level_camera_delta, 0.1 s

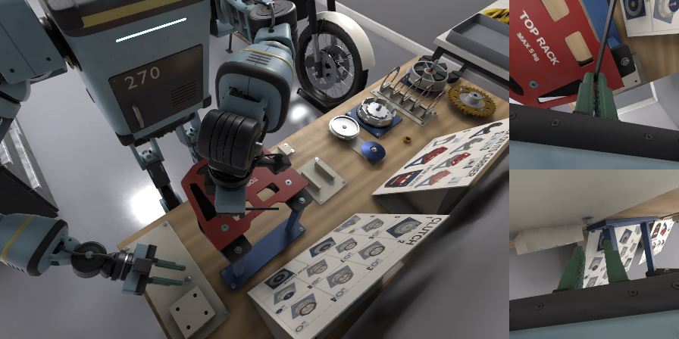R -160 724 164, 91 41 -6, 7 -1 100, 26. L -21 486 240, 0 100 -1, 0 -1 -100, 4. Base. Camera 771, 4 82 57, 100 -5 0

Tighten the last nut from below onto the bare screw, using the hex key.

R500500500500500501500 L482499486499450500496 B500500500
